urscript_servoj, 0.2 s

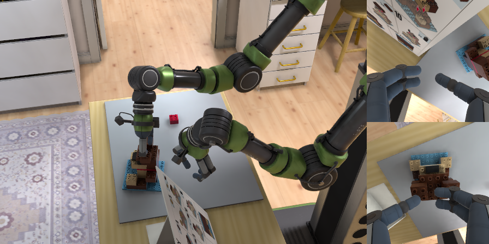R joints -15 36 75 33 -90 125, 663 -10 154, -1 -3 -100, -23 -97 3, 23, tips 0 -21 129, 12 19 130, -12 20 130. L joints -4 15 115 30 -100 143, 545 138 188, 0 0 -100, 59 -81 0, 23, tips 0 21 129, 12 -19 130, -12 -20 130. Torso joints 692. Base. Camera 733 989 1200, -14 -72 -68, -98 19 0
servoj([-0.2574, 0.6258, 1.3144, 0.5767, -1.5774, 2.1763]) # right
rq_move(208) # right
set_thumb([0.000, -0.021, 0.129]) # right
set_index([0.012, 0.019, 0.130]) # right
set_middle([-0.012, 0.020, 0.130]) # right
servoj([-0.0641, 0.2602, 2.0090, 0.5222, -1.7461, 2.4966]) # left
rq_move(208) # left
set_thumb([0.000, 0.021, 0.129]) # left
set_index([0.012, -0.019, 0.130]) # left
set_middle([-0.012, -0.020, 0.130]) # left
set_torso([0.692])
set_base([0.000, 0.000, 0.0000])

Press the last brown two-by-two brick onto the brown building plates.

servoj([-0.2630, 0.6325, 1.3096, 0.5221, -1.6132, 2.1812]) # right
rq_move(207) # right
set_thumb([0.000, -0.020, 0.129]) # right
set_middle([-0.012, 0.019, 0.130]) # right
set_base([0.000, 0.000, 0.0002])
